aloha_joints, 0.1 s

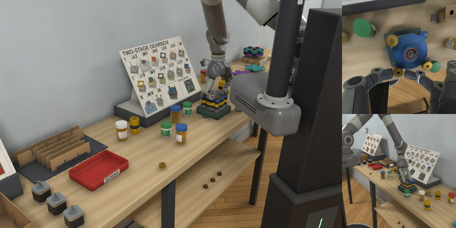R joints -48 47 -48 124 48 38 20, 500 20 108, 4 -10 -99, 33 -94 11, 24, tips 0 -25 158, 30 121 160, 0 22 160, -30 121 160. Torso joints 894. Base. Camera -662 644 647, 85 -29 -44, -32 -95 1
[-0.835, 0.828, -0.833, 2.162, 0.833, 0.659, 0.345, 0.16, 0.000, -0.025, 0.158, 0.030, 0.121, 0.160, 0.000, 0.022, 0.160, -0.030, 0.121, 0.160, 0.894, 0.000, 0.000, 0.000]

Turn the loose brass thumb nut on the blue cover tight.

[-0.733, 0.744, -0.713, 2.191, 0.806, 0.532, 0.030, 0.16, 0.000, -0.025, 0.158, 0.030, 0.124, 0.157, 0.000, 0.023, 0.160, -0.030, 0.124, 0.158, 0.894, 0.000, 0.000, 0.000]
